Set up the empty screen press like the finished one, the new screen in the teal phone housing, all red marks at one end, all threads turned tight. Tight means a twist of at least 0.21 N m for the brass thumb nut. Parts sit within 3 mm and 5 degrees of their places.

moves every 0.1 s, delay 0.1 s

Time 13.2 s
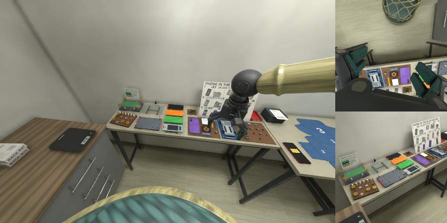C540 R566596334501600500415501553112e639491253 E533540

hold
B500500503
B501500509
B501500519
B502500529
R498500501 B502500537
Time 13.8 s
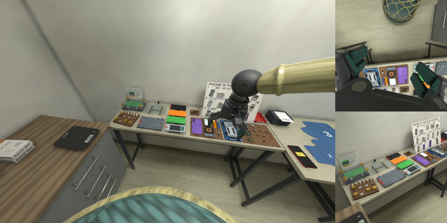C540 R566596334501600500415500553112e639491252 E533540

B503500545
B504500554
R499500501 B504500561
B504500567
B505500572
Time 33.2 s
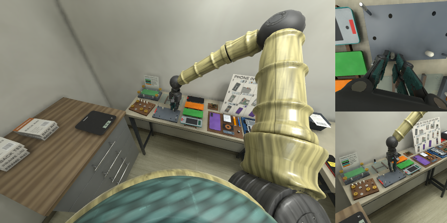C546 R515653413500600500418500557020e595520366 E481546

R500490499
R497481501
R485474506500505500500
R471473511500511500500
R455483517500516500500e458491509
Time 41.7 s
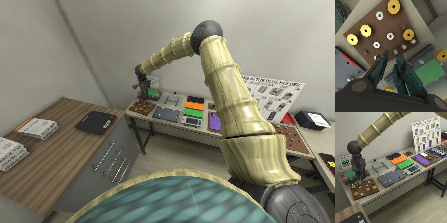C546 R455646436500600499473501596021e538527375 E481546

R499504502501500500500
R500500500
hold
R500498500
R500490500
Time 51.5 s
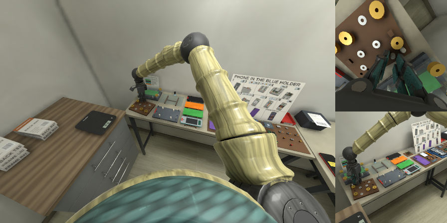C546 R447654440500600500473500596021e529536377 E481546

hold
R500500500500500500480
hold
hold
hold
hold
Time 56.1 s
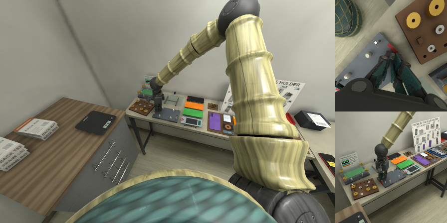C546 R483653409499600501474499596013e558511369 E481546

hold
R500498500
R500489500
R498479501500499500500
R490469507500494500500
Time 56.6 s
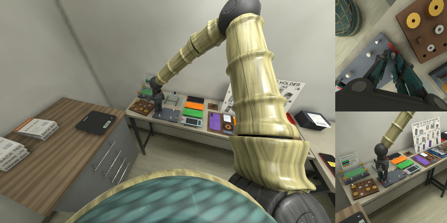C546 R483651409500600501474499596021e558510368 E481546

R480466517500487500500
R467477529500478500500e489514508
R457493537500471499500e476530517
R451501541500467499500e468539520
R451502542500467500497e466540518
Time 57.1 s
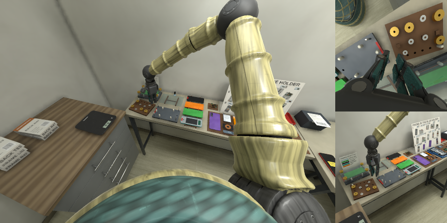C546 R470639420500600500446500584021e555515371 E481546

R452501541500468501500e462541516
R453502540501468501500
R455510537501470500500
R461517532501474500500
R477522520501484500500
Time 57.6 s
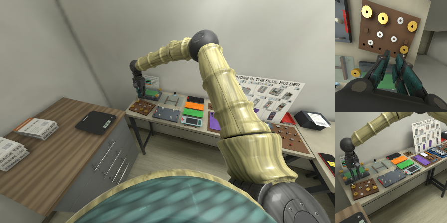C546 R445640441500600499408501539018e535537378 E481546

R492522507502494501500
R499514501
hold
hold
hold
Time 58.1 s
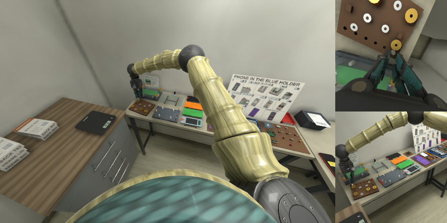C546 R438648446500600500403500526018e528548379 E481546

R501501499
R501503499
R499505500
R499506500
R499505500
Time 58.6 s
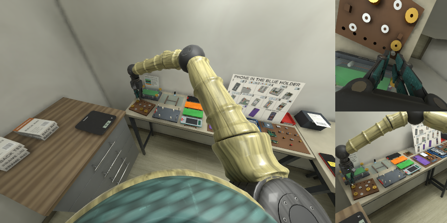C546 R438649446500600501403499526018e528548380 E481546

R500505500
R500505500
R500505500
R500505500
R500504499
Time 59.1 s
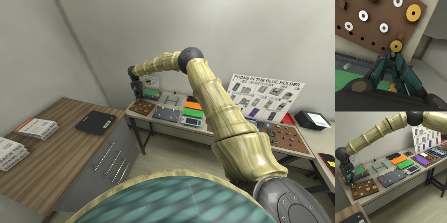C546 R438652446500600501403500526018e527550380 E481546

R500502499
hold
R500500500
hold
R500500500500500500483
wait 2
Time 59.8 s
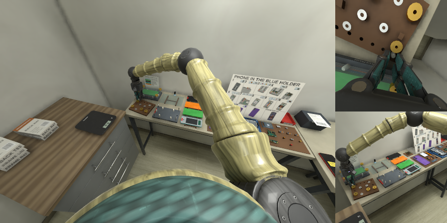C546 R438654446500600501403499526014e527551380 E481546

hold
hold
hold
R499492500e497494499
R500482500e500488498
R502468498500499499500e504481497
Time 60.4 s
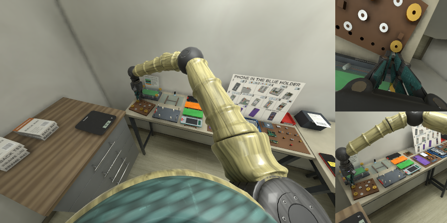C546 R438652446500600501403500526011e527550380 E481546

R507460495499497500500e512475497
R523467486499492500500
R542482476500487500500
R553494469500484500500
R555498468499483500500
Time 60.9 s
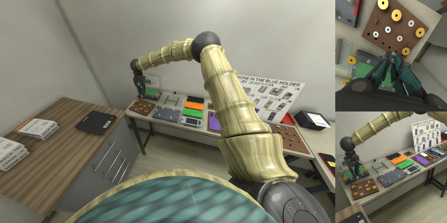C546 R451637439500600501401500512011e540536378 E481546

R554499468499483499500
R554499467499483499500e557484490
R555499467499482499500e556487488
R555500467499482500500e557491486
R555500467499483500500
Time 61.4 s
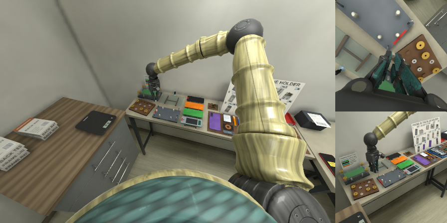C546 R480637422500600501402500480011e572526374 E481546

R554500468499483499500
R554500468499483499500
R554501468499483499500
R550508471499484499500
R542516475499487499500
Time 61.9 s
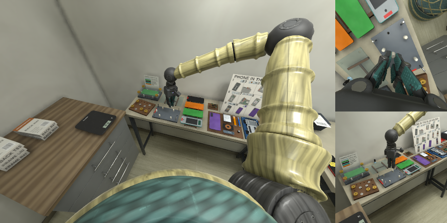C546 R509637405499600501413500450011e604525364 E481546

R525523485499492499500
R508522494
R500514499
R499505500
hold
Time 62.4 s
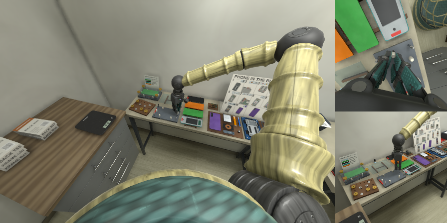C546 R518647400500600500419500442011e614530361 E481546

hold
R498506500
R497512499
R499513499
R500510499
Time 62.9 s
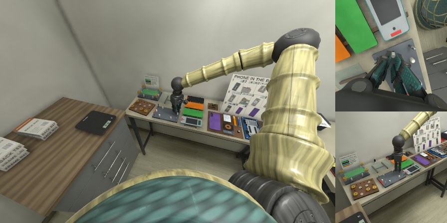C546 R518650400501600500418500442011e613531362 E481546

R500508499
R500509500
R500506500
hold
hold
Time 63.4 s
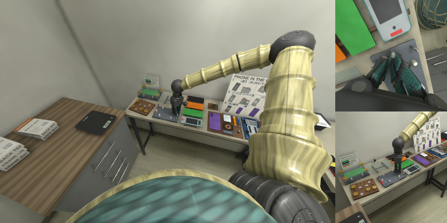C546 R517653400500600500418500442011e612532364 E481546

R500504500
R500506500
R500502500
R500499500501500500510
R500498500
hold
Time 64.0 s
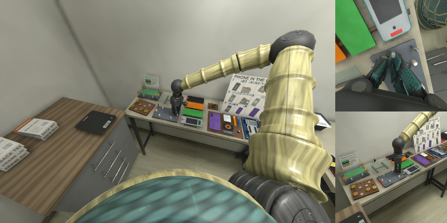C546 R518653400500600500418500442017e612532363 E481546

hold
R500497499
R500489500
R501480500500502500504
R505473504500511500500
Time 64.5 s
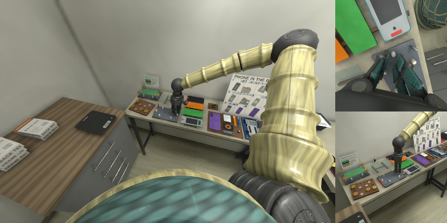C546 R518650400500600500418500442021e613531362 E481546

R511473507500521500509
R518483512500530500500
R521494513500535500506
R523500514500537500500
R522500514500538500507
